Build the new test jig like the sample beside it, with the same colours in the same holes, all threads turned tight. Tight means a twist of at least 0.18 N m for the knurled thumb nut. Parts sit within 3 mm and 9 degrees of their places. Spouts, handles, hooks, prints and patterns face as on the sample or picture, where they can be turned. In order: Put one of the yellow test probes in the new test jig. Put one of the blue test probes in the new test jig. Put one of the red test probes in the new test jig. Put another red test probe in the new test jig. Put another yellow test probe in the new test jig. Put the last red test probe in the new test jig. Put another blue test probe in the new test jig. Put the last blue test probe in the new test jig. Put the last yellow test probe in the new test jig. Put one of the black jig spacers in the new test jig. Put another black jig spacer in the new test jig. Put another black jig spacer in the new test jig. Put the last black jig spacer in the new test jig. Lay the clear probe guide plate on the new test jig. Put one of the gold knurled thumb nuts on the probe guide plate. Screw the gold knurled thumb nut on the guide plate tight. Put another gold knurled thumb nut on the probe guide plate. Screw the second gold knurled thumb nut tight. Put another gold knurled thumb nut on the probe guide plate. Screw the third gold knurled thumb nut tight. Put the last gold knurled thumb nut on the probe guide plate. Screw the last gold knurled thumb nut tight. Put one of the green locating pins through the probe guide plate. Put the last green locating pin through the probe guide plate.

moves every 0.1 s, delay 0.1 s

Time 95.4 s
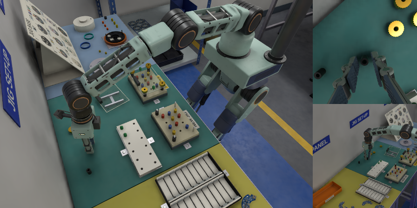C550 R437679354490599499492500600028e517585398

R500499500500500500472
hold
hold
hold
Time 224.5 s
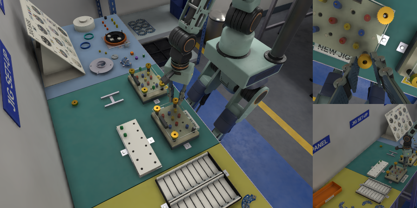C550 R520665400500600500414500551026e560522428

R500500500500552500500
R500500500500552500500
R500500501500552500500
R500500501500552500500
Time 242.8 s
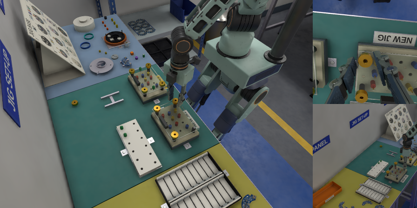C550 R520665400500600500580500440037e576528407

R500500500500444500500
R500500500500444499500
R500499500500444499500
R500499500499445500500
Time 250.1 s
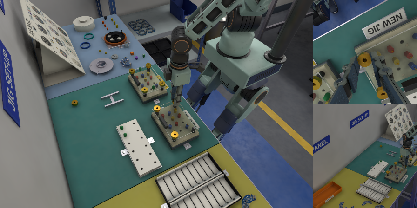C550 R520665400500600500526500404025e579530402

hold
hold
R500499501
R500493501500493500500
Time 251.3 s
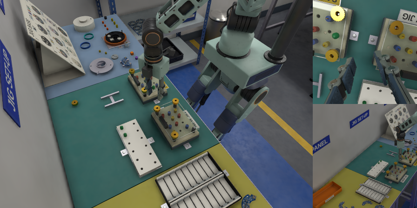C550 R496658403502600504586500449040e564532405

R448501506501460500500
R449500506501461501500
R448499506501461501500
R447500506501460501500
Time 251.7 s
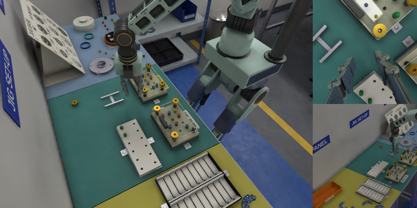C550 R473658405500600507600500506040e548538405

R449501506502460501500
R449500506502461502500
R448500506501461502500
R448500506500460502500
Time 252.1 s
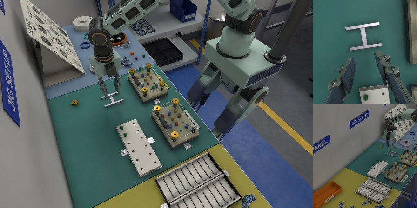C550 R450658408495600508579499561040e533546409

R448500506500460503500
R447500506500460503500
R448500506500461503500
R448501505500460503500
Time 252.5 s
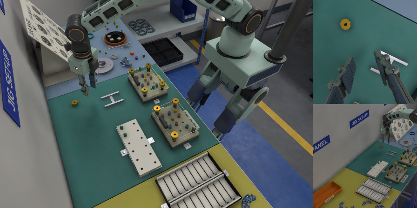C550 R428658410489599504531499595040e519556418

R451503505499462503500
R463518504499472503500
R477533503499483503500
R490535499
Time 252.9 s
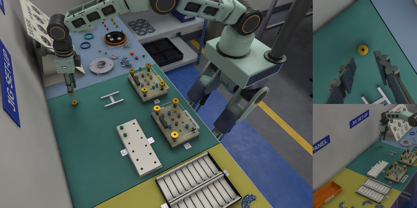C550 R410663413486599498484500599040e505572428

R497528499500498501500
R500516499
R500506499
hold
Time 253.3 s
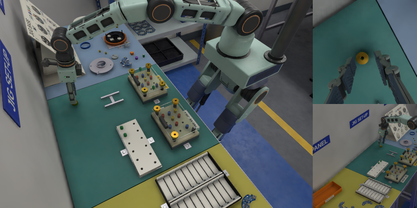C550 R408673413485599497479500598040e502581429

hold
hold
R500507498
R500513495
R500516496
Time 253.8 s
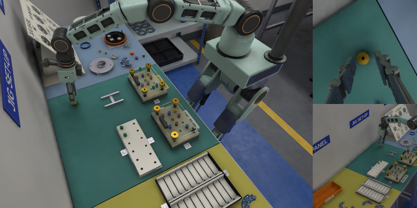C550 R408674412484599497480500598040e502581429

R500513498
R500508500
hold
hold
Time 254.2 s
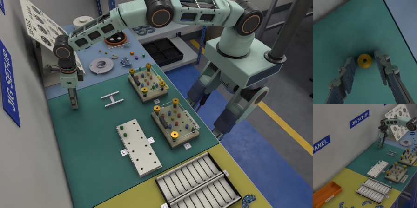C550 R408680411485599497480500598040e501584428

R500499500500500500460
hold
hold
hold
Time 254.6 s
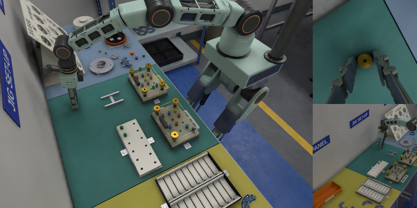C550 R408680411485599497480500598030e501584428

hold
hold
hold
hold
R500497500
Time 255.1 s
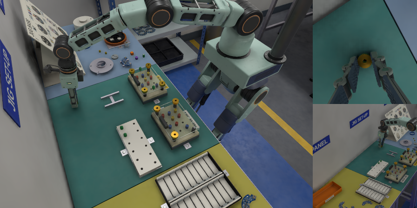C550 R408680411485599497480500598026e501584428

R500491500
R500479500
R500468500
R503457499500499500500
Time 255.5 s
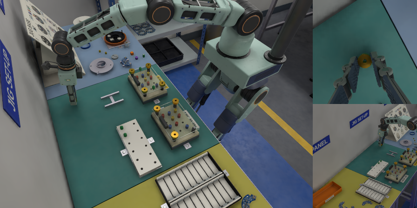C550 R408674411484599497480500598026e502582428

R509454497500496500500
R525468491500483500500e519457496
R541487485500471500500
R551497482500465499500
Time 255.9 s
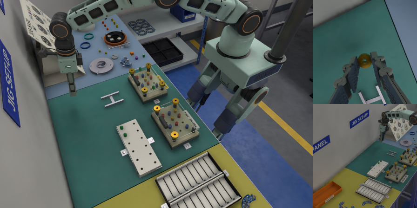C550 R415658408485599494463500593026e507567428

R552498482501465499500
R552500482500465499500
R552500482500465499500
R552500483500465499500
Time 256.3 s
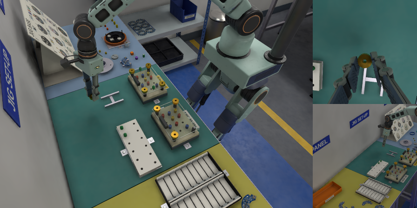C550 R438658401489599487421499562026e519549430

R551500482500466499500
R552500482500465499500
R552499482500465499500
R551499483501465499500
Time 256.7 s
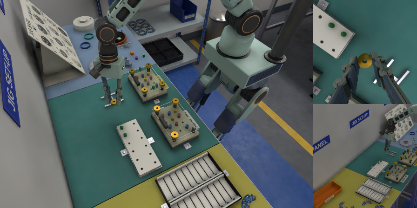C550 R460658393497599484401499514026e527539434

R551500482500465499500
R551500482500466499500
R551500483500466500500
R552500483500465500500
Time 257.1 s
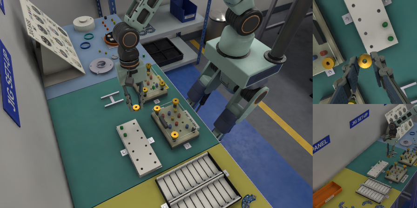C550 R483658386505599485407499463026e533534436

R551500483500465499500
R551499483500466499500
R551499482500466499500
R552500483500465500500
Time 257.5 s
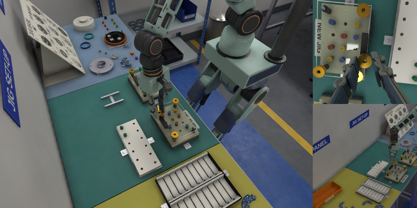C550 R505658378512599490438500422026e538530435

R550500483500466500500
R550500483500466499500
R548500484500467499500
R538501488500475499500
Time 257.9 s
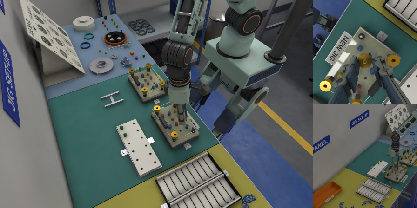C550 R527658371515599498485500401026e543529431

R526503492500483499500
R512503495500491499500
hold
R500500500
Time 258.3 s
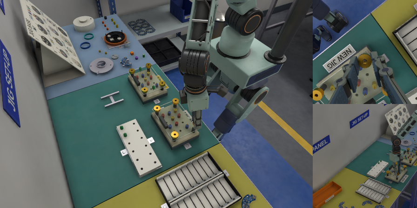C550 R536659368516599502508501400026e543529428

hold
hold
hold
R497506501
R496513502e496504495
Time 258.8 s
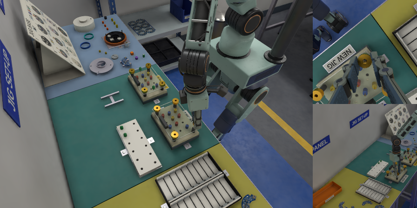C550 R536659368516599502507500400026e543529428

R497514502
R499510501499503500500
R499505501500518501500
R499501501500534501500
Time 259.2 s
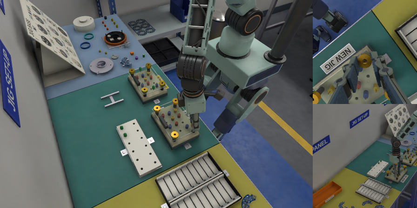C550 R535664369516599501506500400026e541531426

R499501501500542500500
R499501501500542500500
R500501501500543500500
R500502501501543500500
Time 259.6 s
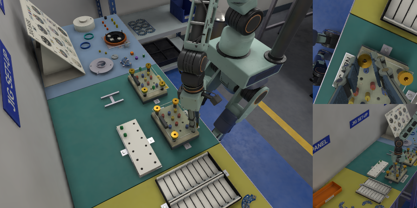C550 R535664369514599492452500412026e546528427

R500502501501543500500
R500502501501544500500
R500502501501544500500
R500502501501543500500
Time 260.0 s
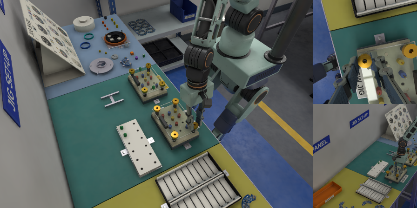C550 R536664369506599485409500458026e554525426

R500502501501543500500
R500502501501540500500
R499502501500525500500
hold
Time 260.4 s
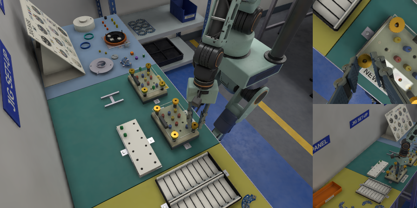C550 R536664369496599484402500519026e564523423

R499501501501502500500
hold
hold
R499502501500500500511
